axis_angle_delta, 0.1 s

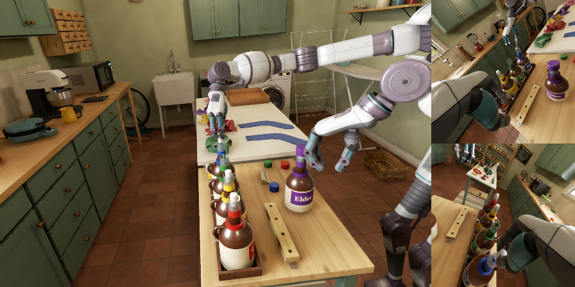R 883 -154 264, 0 0 -100, 34 94 0, 13, tips 22 40 153, 34 72 155, 9 73 154. L 620 251 317, 0 0 -100, -87 50 0, 23, tips 21 -36 153, 34 -79 154, 9 -80 154. Camera 925 804 664, -2 -91 -42, -100 6 -8

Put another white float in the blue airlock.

right position: 0.0 0.0 -1.3; rotation: -0.28 -0.96 0.00 0.5; gripper: 0.0; thumb: 0.1 0.5 -0.1; index: 0.0 -0.2 -0.1; middle: 0.0 -0.1 0.0
left position: 0.0 0.0 0.0; gripper: 2.3; thumb: 0.0 0.0 -0.1; index: 0.0 0.0 0.0; middle: 0.0 0.0 0.0
